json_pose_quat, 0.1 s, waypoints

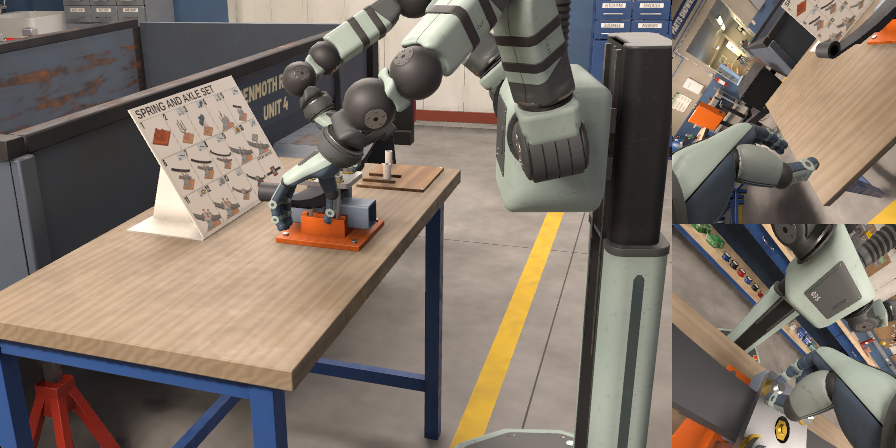R 421 -123 939, -3 1 -100, -89 45 3, 6, tips 13 26 104, 14 52 105, 5 38 52, -9 36 47. L 433 379 998, 0 0 -100, -97 25 0, 40, tips 37 -22 103, 17 -75 105, 6 -75 107, -11 -74 102. Base. Camera 278 1467 1388, 10 -94 -34, -99 -10 -3
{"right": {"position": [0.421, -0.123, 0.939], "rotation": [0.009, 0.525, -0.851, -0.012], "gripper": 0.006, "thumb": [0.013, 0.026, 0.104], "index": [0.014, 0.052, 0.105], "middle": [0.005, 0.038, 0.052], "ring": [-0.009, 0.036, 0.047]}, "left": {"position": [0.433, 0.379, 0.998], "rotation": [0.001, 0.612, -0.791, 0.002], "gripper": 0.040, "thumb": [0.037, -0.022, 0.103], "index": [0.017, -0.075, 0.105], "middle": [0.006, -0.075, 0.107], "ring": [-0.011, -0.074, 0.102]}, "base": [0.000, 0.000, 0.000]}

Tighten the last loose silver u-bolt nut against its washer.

{"right": {"position": [0.421, -0.123, 0.941], "rotation": [0.008, 0.544, -0.839, -0.013], "gripper": 0.007, "index": [0.014, 0.053, 0.105], "ring": [-0.009, 0.035, 0.048]}, "left": {"position": [0.433, 0.380, 0.998], "rotation": [0.003, 0.615, -0.789, 0.003], "gripper": 0.041, "index": [0.016, -0.075, 0.106], "middle": [0.006, -0.074, 0.107], "ring": [-0.011, -0.075, 0.103]}}
